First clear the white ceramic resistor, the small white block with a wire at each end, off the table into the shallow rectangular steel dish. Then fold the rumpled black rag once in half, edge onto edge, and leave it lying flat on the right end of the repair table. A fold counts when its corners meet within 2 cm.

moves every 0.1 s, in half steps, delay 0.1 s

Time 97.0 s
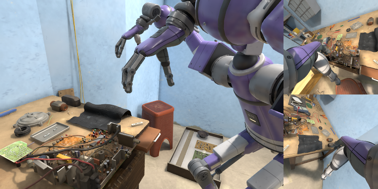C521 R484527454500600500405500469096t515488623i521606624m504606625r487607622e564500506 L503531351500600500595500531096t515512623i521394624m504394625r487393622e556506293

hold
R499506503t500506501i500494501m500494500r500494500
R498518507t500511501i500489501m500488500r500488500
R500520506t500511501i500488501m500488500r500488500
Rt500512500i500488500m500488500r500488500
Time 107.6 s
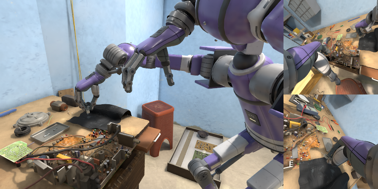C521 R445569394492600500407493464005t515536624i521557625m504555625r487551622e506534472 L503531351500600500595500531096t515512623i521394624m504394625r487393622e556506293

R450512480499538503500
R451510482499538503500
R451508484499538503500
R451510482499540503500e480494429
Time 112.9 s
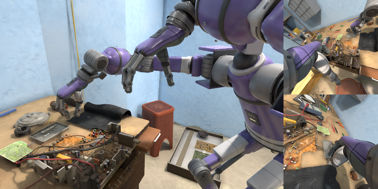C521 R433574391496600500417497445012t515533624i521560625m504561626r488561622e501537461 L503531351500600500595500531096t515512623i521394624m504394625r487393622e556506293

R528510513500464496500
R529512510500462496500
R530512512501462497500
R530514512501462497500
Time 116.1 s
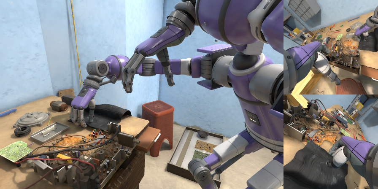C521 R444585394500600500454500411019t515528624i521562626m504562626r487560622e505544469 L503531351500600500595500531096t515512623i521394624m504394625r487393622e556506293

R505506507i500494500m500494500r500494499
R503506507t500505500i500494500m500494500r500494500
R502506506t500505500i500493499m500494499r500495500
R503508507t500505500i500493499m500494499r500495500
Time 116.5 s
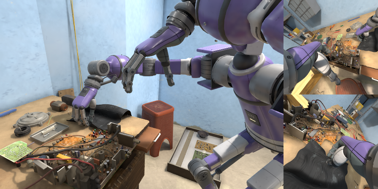C521 R444585395500600500454500411008t515533624i521556626m504556626r487553621e505544470 L503531351500600500595500531096t515512623i521394624m504394625r487393622e556506293

Rt500506500i500493499m500494499r500496500
Rt499506500m500494499r500497500
Rt499506500m500494500
R501508502t500506498i499496499m500497499
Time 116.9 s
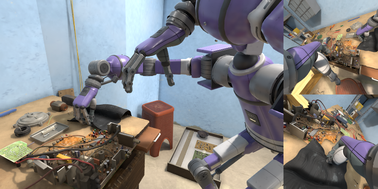C521 R445585396500600500454500411000t516536625i522550625m504551626r487548622e506545471 L503531351500600500595500531096t515512623i521394624m504394625r487393622e556506293

Rt500514496i499492497m500495498
Rt501521492i498489495m501493496
Rt502522492i498488495m501492496
Ri498488495
hold
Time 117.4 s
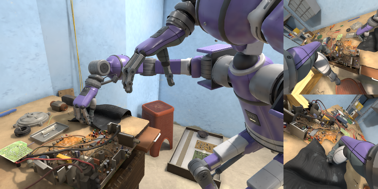C521 R445585396500600500454500411000t516538625i521549625m504550626r487547622e506545471 L503531351500600500595500531096t515512623i521394624m504394625r487393622e556506293

hold
R503506501
R502492499498500501500
R499474496494500502500t501521492
R495454493491500503500
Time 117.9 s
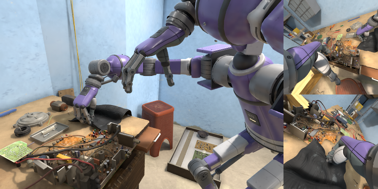C521 R445584396500600499454499411000t516538625i522548625m504548626r487547622e506544471 L503531351500600500595500531096t515512623i521394624m504394625r487393622e556506293

R494442489489500506500
R493440488489500506500
R493442486491500505500
R492446484493500503500
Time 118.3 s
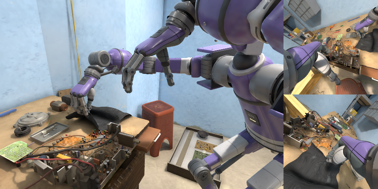C521 R443573394496600492455491411000t516538625i522548625m504547625r487547622e506542471 L503531351500600500595500531096t515512623i521394624m504394625r487393622e556506293

R491444482491500503500
R492448484491500503500e494478489
R491452488491500505500
R500464500489500506500
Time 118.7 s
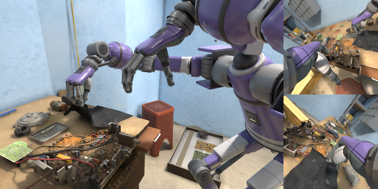C521 R441561390493599486455484412000t516538625i522548625m504547625r487547622e504539469 L503531351500600500595500531096t515512623i521394624m504394625r487393622e556506293

R508486516488500507500
R512496527486500507500
R515498529484500508500
R517500528484500508500
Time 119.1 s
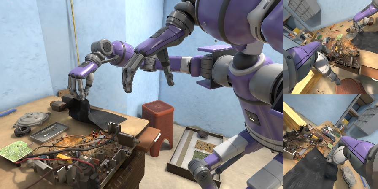C521 R443558394488596475456473414000t516538625i522548625m504547625r487547622e508540476 L503531351500600500595500531096t515512623i521394624m504394625r487393622e556506293

R515502529486500507500
R514504527486500507500
R514504525486500507500
R514506525486500507500
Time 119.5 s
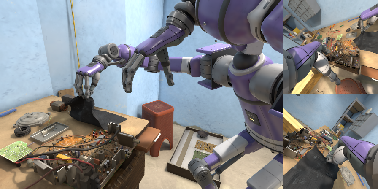C521 R446558398483593467458463417000t516538625i522548625m504547625r487547622e513542483 L503531351500600500595500531096t515512623i521394624m504394625r487393622e556506293

R514506525487500505500
R515508524493500503500
R516510526498500501500
R517514528505498496500
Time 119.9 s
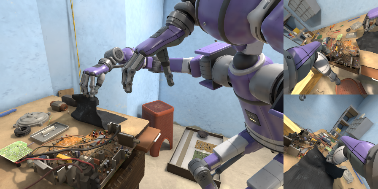C521 R449559403480589460459455421000t516538625i522548625m504547625r487547622e519545490 L503531351500600500595500531096t515512623i521394624m504394625r487393622e556506293

R514514527511500494500
R511512519516500492500
R506508511518500491500
R504506505517500489500
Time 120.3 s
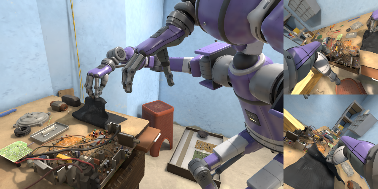C521 R451562408483593468457464417000t516538625i522548625m504547625r487547622e521544493 L503531351500600500595500531096t515512623i521394624m504394625r487393622e556506293

R504506505517500489500
R504504505518500491500
R502504506518500491500
R502506506520500490500
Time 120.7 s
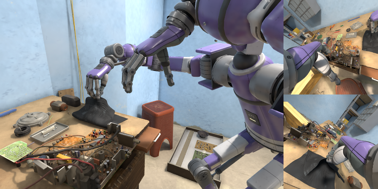C521 R452563410490597480455477413000t516538625i522548625m504547625r487547622e518542490 L503531351500600500595500531096t515512623i521394624m504394625r487393622e556506293

R502506506520500490500
R503506503518500491500
R503506503518500491500
R503504503516500492500
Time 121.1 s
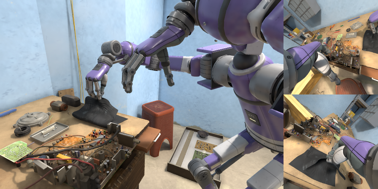C521 R453565411497600494454494411000t516538625i522548625m504547625r487547622e514540485 L503531351500600500595500531096t515512623i521394624m504394625r487393622e556506293

R501502504512500493500
hold
R501502502
hold
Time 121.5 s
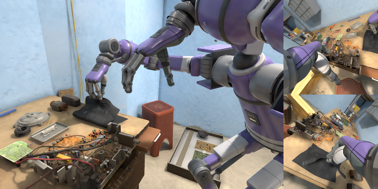C521 R454565412500600500454500411000t516538625i522548625m504547625r487547622e513539484 L503531351500600500595500531096t515512623i521394624m504394625r487393622e556506293

hold
hold
hold
hold
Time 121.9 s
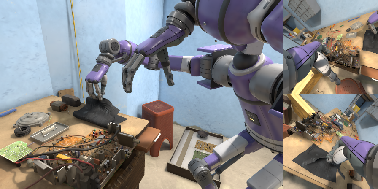C521 R454565412500600500454500411000t516538625i522548625m504547625r487547622e513539484 L503531351500600500595500531096t515512623i521394624m504394625r487393622e556506293

hold
R501506497506500498500e496494495
R503514497509500495500e492492490
R504520494511498494500
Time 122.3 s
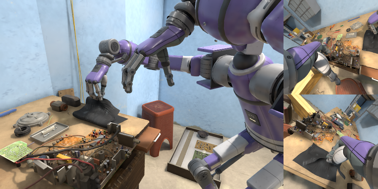C521 R454566412501600502454502411000t516538625i522548625m504547625r487547622e513539483 L503531351500600500595500531096t515512623i521394624m504394625r487393622e556506293

R505522496512498493500
R505522496513498495500
R505524496511500496500
R504528500504500499500
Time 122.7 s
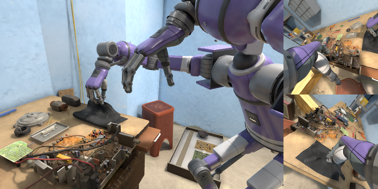C521 R455571411505599511456512411000t516538625i522548625m504547625r487547622e511538481 L503531351500600500595500531096t515512623i521394624m504394625r487393622e556506293

R506530504496500501500
R505530509493500503500
R505528507493500503500
R503524507493500505500
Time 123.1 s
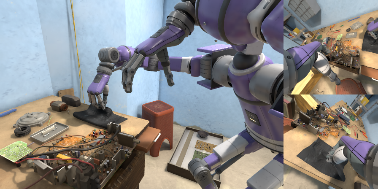C521 R456577412504600508455510411000t516538625i522548625m504547625r487547622e512541482 L503531351500600500595500531096t515512623i521394624m504394625r487393622e556506293

R502520506493500505500
R501512504
hold
hold
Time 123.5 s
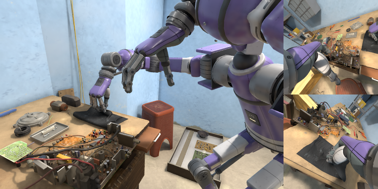C521 R456580413502600505455505411000t516538625i522548625m504547625r487547622e515543485 L503531351500600500595500531096t515512623i521394624m504394625r487393622e556506293

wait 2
R493498503
R487496505
R483496506
R486496507
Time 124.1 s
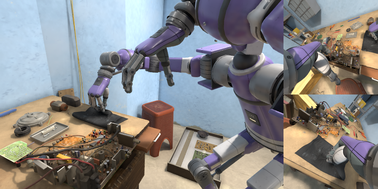C521 R455580414502600505455505411000t516538625i522548625m504547625r487547622e514543485 L503531351500600500595500531096t515512623i521394624m504394625r487393622e556506293

R489496506
hold
hold
hold
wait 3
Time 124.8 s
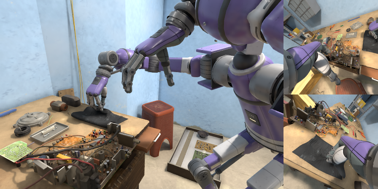C521 R453579415502600505455505411000t516538625i522548625m504547625r487547622e514543484 L503531351500600500595500531096t515512623i521394624m504394625r487393622e556506293

R502506499
R506510498
R509512497
R509508497
R511504496498500501500
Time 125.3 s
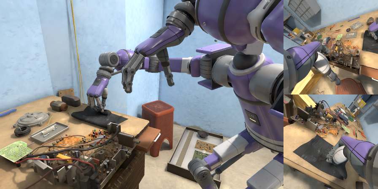C521 R454581414502600505455505411000t516538625i522548625m504547625r487547622e514543485 L503531351500600500595500531096t515512623i521394624m504394625r487393622e556506293

R513502495
R513500495
R511500496498500501500
hold
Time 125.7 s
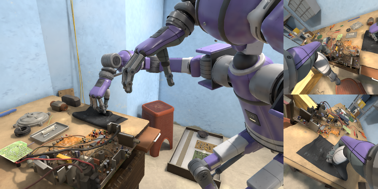C521 R456581413502600504455504411000t516538625i522548625m504547625r487547622e515544486 L503531351500600500595500531096t515512623i521394624m504394625r487393622e556506293

hold
hold
R504502505
R506504511
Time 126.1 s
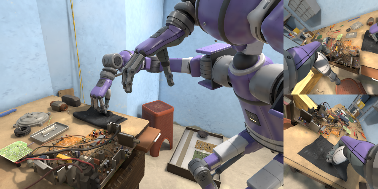C521 R457581413501600503455503411000t516538625i522548625m504547625r487547622e516544487 L503531351500600500595500531096t515512623i521394624m504394625r487393622e556506293

R507506512498500501500
R503508509
R502510506496500501500
R501510504494500502500
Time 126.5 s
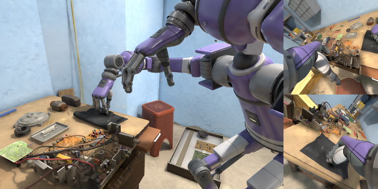C521 R458583415501600502455502411000t516538625i522548625m504547625r487547622e517544489 L503531351500600500595500531096t515512623i521394624m504394625r487393622e556506293

R503508503
hold
hold
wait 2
R497490499504500499500
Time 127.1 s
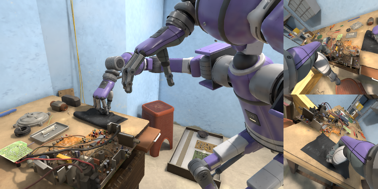C521 R458584415500600500455500411000t516538625i522548625m504547625r487547622e519545490 L503531351500600500595500531096t515512623i521394624m504394625r487393622e556506293

R496482500507500497500
R493486503
R494500507500500500500
R496510508496500501500e508496510
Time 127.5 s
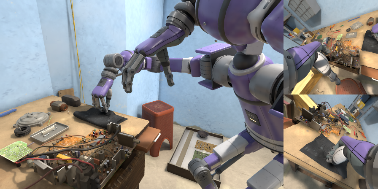C521 R457582416501600503455503411000t516538625i522548625m504547625r487547622e517544488 L503531351500600500595500531096t515512623i521394624m504394625r487393622e556506293

R500516504494500502500
R501510502
hold
hold
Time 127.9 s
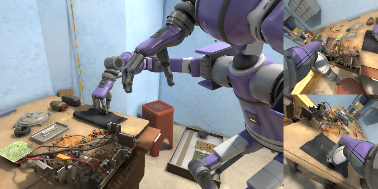C521 R457584417500600500455500411000t516538625i522548625m504547625r487547622e518544490 L503531351500600500595500531096t515512623i521394624m504394625r487393622e556506293

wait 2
R501500502t500516494i498493497m500499499r500503501
Rt499500498i500511502m499513501r499512501
R501498504t499481500i500526502m499527502r499531502
R502496506t500474500i501532501m500532502r500529500
R503494507t500474500i499526498m501520499r501519499
